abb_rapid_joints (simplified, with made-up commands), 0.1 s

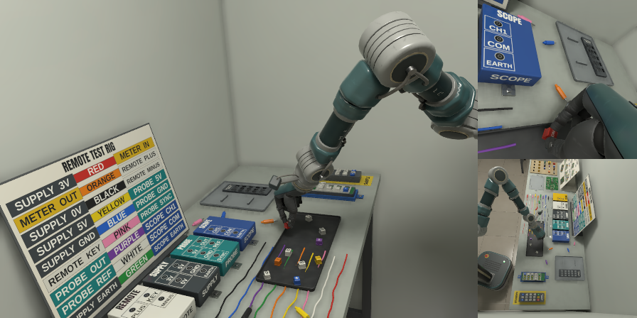R joints 123 5 131 124 -1 1 -101, 272 -510 59, -3 -1 -100, -36 -93 1, 0, tips 15 37 124, 16 59 126, 6 44 67, -10 40 59, -21 40 54. Torso joints 631. Base. Camera 1039 26 561, -70 -64 -32, -64 76 -10
MoveAbsJ [122.9,4.9,130.9,123.9,-1.1,1.1,-100.9], v10, fine, tool0;
g_MoveTo 0.0;
Set_thumb [14.6,36.5,124.4];
Set_index [15.9,58.7,125.6];
Set_middle [6.0,43.8,66.9];
Set_ring [-9.6,40.0,58.7];
Set_little [-21.3,40.0,53.8];
Set_torso [631.2];
Set_base [0.0,0.0,0.0];

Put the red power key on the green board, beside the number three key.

MoveAbsJ [124.8,9.7,124.9,125.4,-2.1,3.7,-100.4], v400, fine, tool0;
Set_thumb [15.8,49.3,120.1];
Set_index [17.6,46.5,120.8];
Set_middle [6.0,43.8,64.3];
Set_ring [-9.7,41.0,57.5];
Set_little [-21.3,40.9,52.5];
Set_base [0.0,-0.1,0.0];
